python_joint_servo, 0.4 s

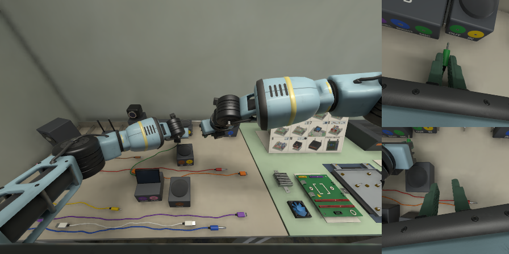R joints 121 26 -117 105 -105 55 69, 523 -79 204, 46 14 -88, 30 -96 0, 24. L joints 84 14 -90 69 -138 64 69, 641 71 70, 58 2 -82, 4 -100 0, 10. Torso joints 504. Base. Head 0 40. Camera 116 0 589, 76 0 -64, 0 -100 0
right.servo_j([2.118, 0.456, -2.047, 1.841, -1.828, 0.956, 1.205])
right.gripper.move(0.024)
left.servo_j([1.459, 0.242, -1.570, 1.211, -2.402, 1.125, 1.211])
left.gripper.move(0.010)
torso.move(0.504)
base.move(0.000, 0.000, 0.000)
head.move(0.001, 0.701)

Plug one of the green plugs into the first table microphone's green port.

right.servo_j([2.118, 0.456, -2.047, 1.842, -1.828, 0.955, 1.206])
left.servo_j([1.431, 0.142, -1.567, 0.997, -2.375, 1.007, 1.104])
left.gripper.move(0.000)
